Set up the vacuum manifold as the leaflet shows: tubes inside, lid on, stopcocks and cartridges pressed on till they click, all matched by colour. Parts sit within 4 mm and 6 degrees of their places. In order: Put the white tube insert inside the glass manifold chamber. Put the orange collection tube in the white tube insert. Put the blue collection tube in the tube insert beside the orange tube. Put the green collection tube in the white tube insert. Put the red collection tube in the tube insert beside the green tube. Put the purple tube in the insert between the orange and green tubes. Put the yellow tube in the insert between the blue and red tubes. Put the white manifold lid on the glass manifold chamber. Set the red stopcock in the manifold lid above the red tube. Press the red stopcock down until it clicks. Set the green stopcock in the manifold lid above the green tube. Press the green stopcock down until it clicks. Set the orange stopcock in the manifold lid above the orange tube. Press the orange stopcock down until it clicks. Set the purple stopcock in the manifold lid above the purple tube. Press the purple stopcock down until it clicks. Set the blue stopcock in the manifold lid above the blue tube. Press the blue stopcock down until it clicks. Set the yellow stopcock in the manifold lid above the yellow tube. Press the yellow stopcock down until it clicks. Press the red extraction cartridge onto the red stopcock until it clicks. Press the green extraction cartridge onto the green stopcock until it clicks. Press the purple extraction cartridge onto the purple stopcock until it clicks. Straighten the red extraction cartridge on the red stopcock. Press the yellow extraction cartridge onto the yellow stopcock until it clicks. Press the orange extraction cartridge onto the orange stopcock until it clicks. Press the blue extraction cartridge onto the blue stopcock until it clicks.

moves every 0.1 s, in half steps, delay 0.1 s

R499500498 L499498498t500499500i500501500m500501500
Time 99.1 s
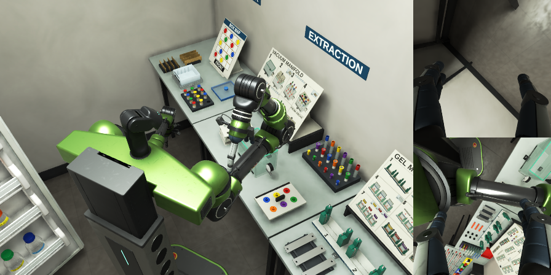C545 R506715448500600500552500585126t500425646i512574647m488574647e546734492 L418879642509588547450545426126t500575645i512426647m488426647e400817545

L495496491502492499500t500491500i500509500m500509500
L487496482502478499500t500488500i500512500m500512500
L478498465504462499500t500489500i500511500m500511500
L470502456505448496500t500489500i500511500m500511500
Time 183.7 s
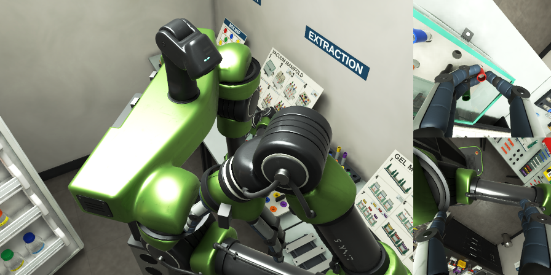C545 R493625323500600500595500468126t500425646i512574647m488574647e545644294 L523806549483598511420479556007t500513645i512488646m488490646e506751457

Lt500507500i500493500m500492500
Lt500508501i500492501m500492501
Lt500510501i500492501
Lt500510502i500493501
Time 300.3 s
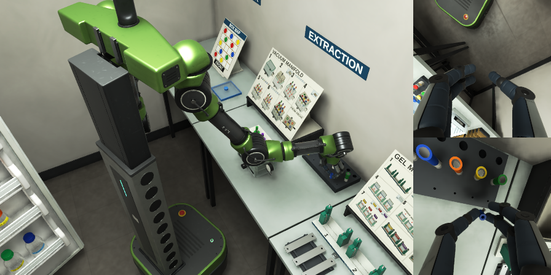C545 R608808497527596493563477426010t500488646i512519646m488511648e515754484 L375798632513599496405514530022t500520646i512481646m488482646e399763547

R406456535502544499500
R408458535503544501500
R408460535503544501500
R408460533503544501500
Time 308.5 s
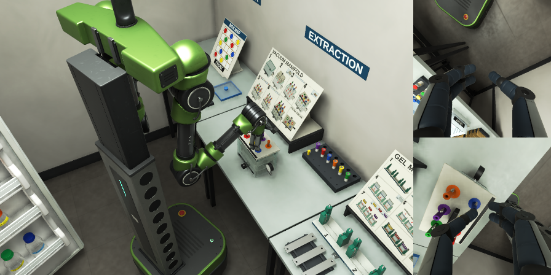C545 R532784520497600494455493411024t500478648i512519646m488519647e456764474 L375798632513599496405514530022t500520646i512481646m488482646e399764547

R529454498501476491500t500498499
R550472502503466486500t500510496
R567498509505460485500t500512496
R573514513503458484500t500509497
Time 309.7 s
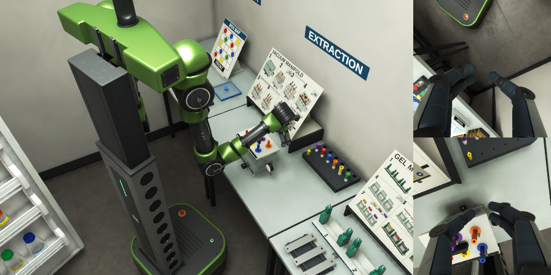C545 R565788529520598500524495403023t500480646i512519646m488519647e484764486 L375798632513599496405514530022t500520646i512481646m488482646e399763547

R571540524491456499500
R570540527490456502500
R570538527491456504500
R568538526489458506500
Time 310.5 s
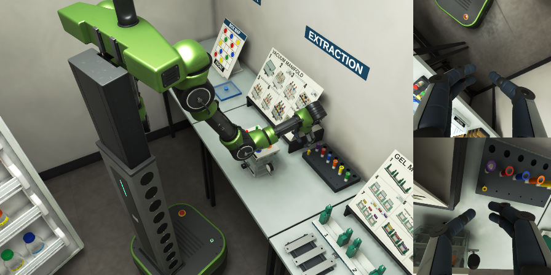C545 R591803538514599498571488431023t500480646i512519646m488519647e517751498 L375798632513599496405514530022t500520646i512481646m488482646e399763547

R545536517492468512500
R530530512495476508500
R514518508498486505500
hold
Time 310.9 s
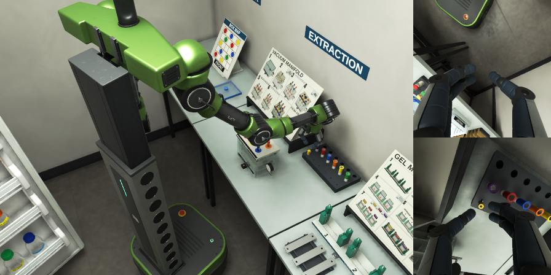C545 R599810542508600496584491446023t500480646i512519646m488519647e530741504 L375798632513599496405514530022t500520646i512481646m488482646e399763547

hold
hold
R499498498
hold
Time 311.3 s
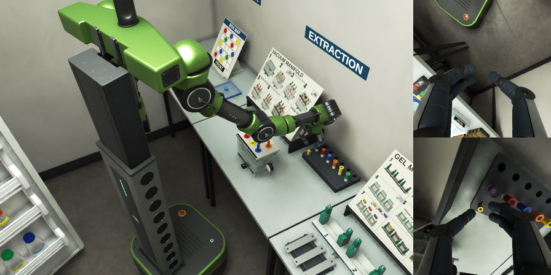C545 R599810542508600496585491448023t500480646i512519646m488519647e530740504 L375798632513599496405514530022t500520646i512481646m488482646e399763547

hold
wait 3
R496498500
hold
hold
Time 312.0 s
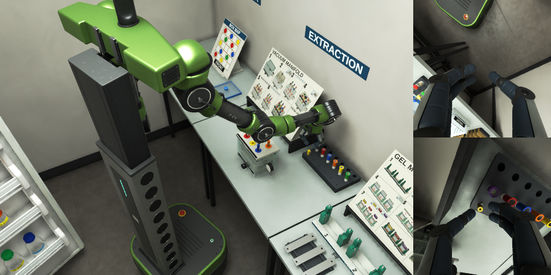C545 R599810542508600496585491448023t500480646i512519646m488519647e530740504 L375798632513599496405514530022t500520646i512481646m488482646e399763547

hold
R494518496
R490538495
R490550495
R495546498
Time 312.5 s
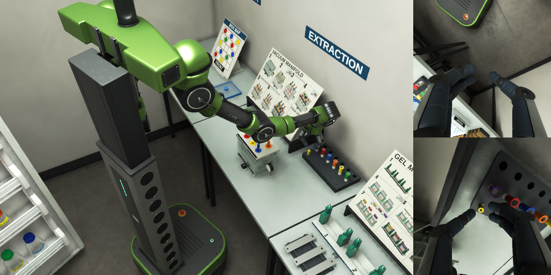C545 R598815541507600496585491447023t500480646i512519646m488519647e530740504 L375798632513599496405514530022t500520646i512481646m488482646e399763547

R497530499
hold
hold
hold
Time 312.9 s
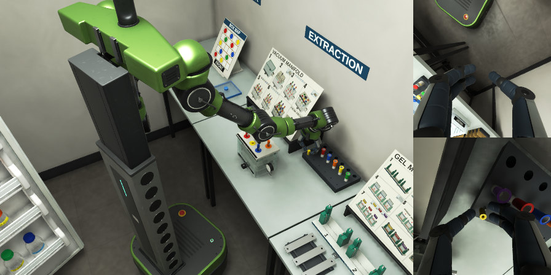C545 R598820541508600496585491448023t500480646i512519646m488519647e531739504 L375798632513599496405514530022t500520646i512481646m488482646e399763547

Rt500503500m500498500
hold
Rt500503500
Rt500503500m500498500
Rt500504500m500498500
Rt500504500m500498500
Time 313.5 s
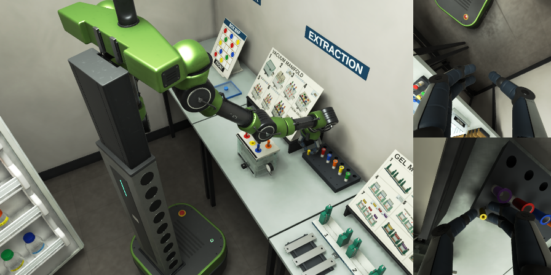C545 R598820541508600496585491448017t500484646i512519646m488517647e531739504 L375798632513599496405514530022t500520646i512481646m488482646e399763547

Rt500503500m500498500
Rm500498500
Rt500501500m500498500
Rm500498500
Rm500498500
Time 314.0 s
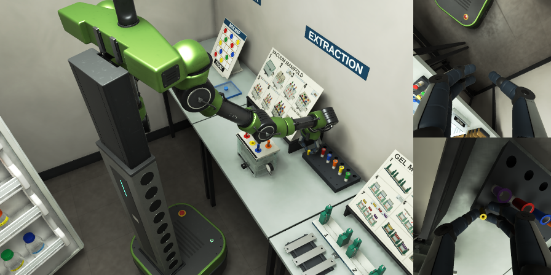C545 R598820541508600496585491448013t500487646i512519646m488514647e531739504 L375798632513599496405514530022t500520646i512481646m488482646e399763547

Rm500498500
Rm500498500
Rm500498500
R497494499m500498500
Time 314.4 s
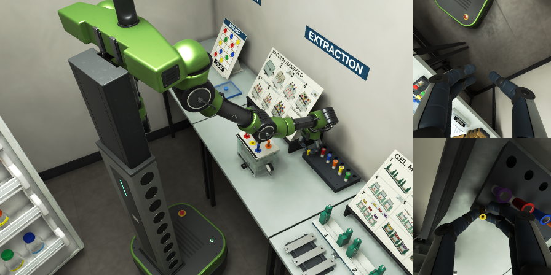C545 R598820541508600496585491448012t500487646i512519646m488513647e531739504 L375798632513599496405514530022t500520646i512481646m488482646e399763547

R497474499500504500500t500501499m500498500
R493450498500510500500m500498500
R482432498500522500500t500502499m500498500
R467426498500532500500
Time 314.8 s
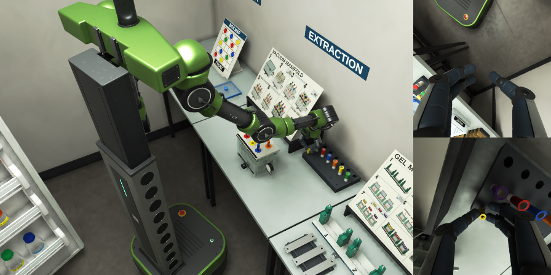C545 R598814541507600495583491444011t500487645i512519646m488512647e528743503 L375798632513599496405514530022t500520646i512481646m488482646e399763547

R451426495500540500500m500497500
R438430494501544502500
R430436495501546502500t500501500m500496499
R425440494501546502500t500501501m500495498
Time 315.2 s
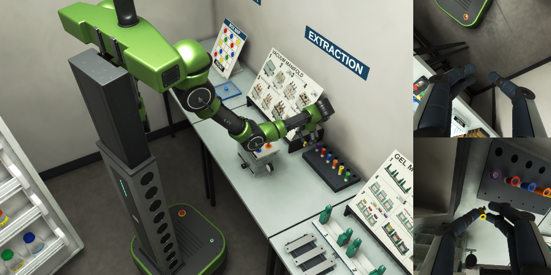C545 R589802540506600494566491426011t500488645i512519646m488512648e516752499 L375798632513599496405514530022t500520646i512481646m488482646e399763547

R423446495500544500500
R422448493502544499500
R422452493503544501500
R420452492501544502500
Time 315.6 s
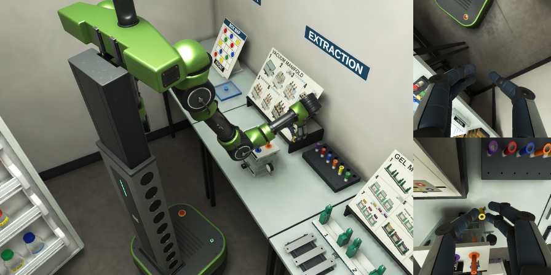C545 R576792540505600493543492410011t500487647i512519646m488510647e502758495 L375798632513599496405514530022t500520646i512481646m488482646e399763547

R418456493501544502500
R418456493500544500500
R416460493500544500500
R416462493500544500500
